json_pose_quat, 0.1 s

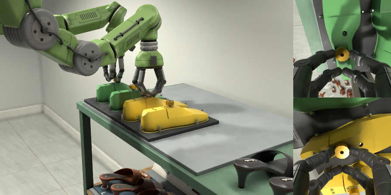R 562 -72 107, -1 -7 -100, 98 -22 0, 21, tips 18 -18 146, 18 18 146, -18 6 142, -18 -6 142. L 552 183 108, -7 1 -100, -13 -99 0, 21, tips 18 18 146, 18 -19 146, -18 -7 143, -18 8 143. Base. Camera -124 -1114 474, 52 80 -29, 84 -54 0
{"right": {"position": [0.562, -0.072, 0.107], "rotation": [0.021, 0.780, 0.625, -0.026], "gripper": 0.021, "thumb": [0.018, -0.018, 0.146], "index": [0.018, 0.018, 0.146], "middle": [-0.018, 0.006, 0.142], "ring": [-0.018, -0.006, 0.142]}, "left": {"position": [0.552, 0.183, 0.108], "rotation": [0.003, -0.997, 0.065, 0.035], "gripper": 0.021, "thumb": [0.018, 0.018, 0.146], "index": [0.018, -0.019, 0.146], "middle": [-0.018, -0.007, 0.143], "ring": [-0.018, 0.008, 0.143]}, "base": [0.000, 0.000, 0.000]}

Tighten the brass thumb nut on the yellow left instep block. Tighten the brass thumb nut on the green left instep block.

{"right": {"position": [0.561, -0.071, 0.106], "rotation": [0.020, 0.806, 0.591, -0.027], "gripper": 0.019, "thumb": [0.018, -0.019, 0.146], "index": [0.018, 0.019, 0.146], "middle": [-0.018, 0.007, 0.142], "ring": [-0.018, -0.007, 0.142]}, "left": {"position": [0.553, 0.186, 0.107], "rotation": [0.005, -0.993, 0.112, 0.035], "gripper": 0.020, "thumb": [0.018, 0.019, 0.146], "index": [0.018, -0.020, 0.146], "middle": [-0.018, -0.008, 0.143], "ring": [-0.018, 0.009, 0.143]}}
